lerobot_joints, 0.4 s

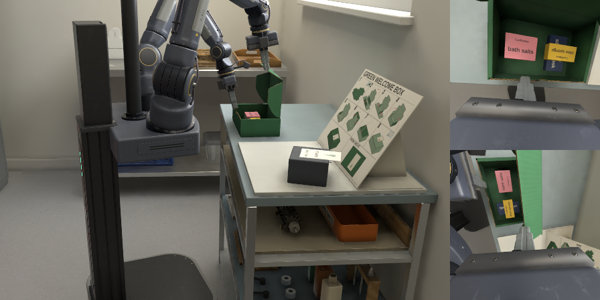R joints -54 32 -27 91 -14 62 -39, 462 -27 258, 20 -6 -98, 94 -27 21, 0. L joints -1 30 11 126 -43 20 34, 396 107 81, 19 -23 -95, -26 -95 18, 0. Torso joints 583. Base. Camera -332 -1600 554, 35 87 -34, 93 -37 2
{"right_j1.pos": -53.7, "right_j2.pos": 31.6, "right_j3.pos": -26.7, "right_j4.pos": 91.5, "right_j5.pos": -14.0, "right_j6.pos": 61.6, "right_j7.pos": -39.0, "right_grip.pos": 0, "left_j1.pos": -0.8, "left_j2.pos": 29.5, "left_j3.pos": 10.7, "left_j4.pos": 125.8, "left_j5.pos": -43.0, "left_j6.pos": 20.0, "left_j7.pos": 33.8, "left_grip.pos": 0, "t1.pos": 583.4, "forward.pos": 0.0, "left.pos": 0.0, "turn_left.pos": 0.0}

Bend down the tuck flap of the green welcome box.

{"right_j1.pos": -51.7, "right_j2.pos": 34.9, "right_j3.pos": -26.1, "right_j4.pos": 96.0, "right_j5.pos": -14.1, "right_j6.pos": 53.9, "right_j7.pos": -38.0, "right_grip.pos": 0, "left_j1.pos": -0.8, "left_j2.pos": 30.4, "left_j3.pos": 10.4, "left_j4.pos": 125.7, "left_j5.pos": -43.1, "left_j6.pos": 19.8, "left_j7.pos": 33.9, "left_grip.pos": 0, "t1.pos": 582.7, "forward.pos": -0.1, "left.pos": 0.2, "turn_left.pos": 0.0}
